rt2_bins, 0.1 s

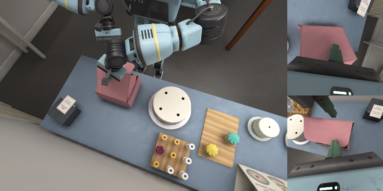R 453 -50 228, 63 25 -74, 38 -93 1, 0. L 565 -16 222, 10 -35 -93, -19 -93 32, 0. Base. Camera 793 251 819, -31 -13 -94, -33 94 -2

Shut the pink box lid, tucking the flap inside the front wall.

0 127 128 123 128 128 128 255 124 127 125 128 128 128 255 128 128 128
